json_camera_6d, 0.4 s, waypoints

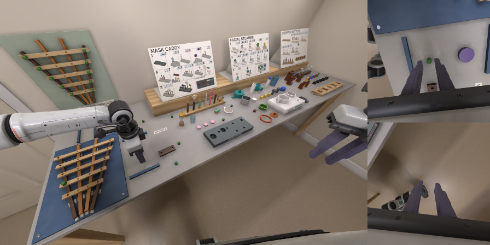R 430 106 381, 0 70 71, 86 36 -36, 30. L -192 155 554, 0 71 70, -46 -62 63, 30. Base. Head -7 45. Camera 542, 0 -71 -71
{"right": {"position": [0.430, 0.106, 0.381], "rotation": [0.514, -0.611, 0.602, 0.858, 0.364, -0.363], "gripper": 0.030}, "left": {"position": [-0.192, 0.155, 0.554], "rotation": [-0.887, 0.324, -0.329, -0.462, -0.625, 0.630], "gripper": 0.030}, "base": [0.000, 0.000, 0.000], "head": [-0.127, 0.784]}

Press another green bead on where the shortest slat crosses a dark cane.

{"right": {"position": [0.430, 0.106, 0.381], "rotation": [0.514, -0.611, 0.602, 0.858, 0.364, -0.363], "gripper": 0.030}, "left": {"position": [-0.193, 0.173, 0.573], "rotation": [-0.887, 0.324, -0.328, -0.461, -0.627, 0.628], "gripper": 0.030}, "base": [0.000, 0.000, 0.000], "head": [-0.127, 0.784]}
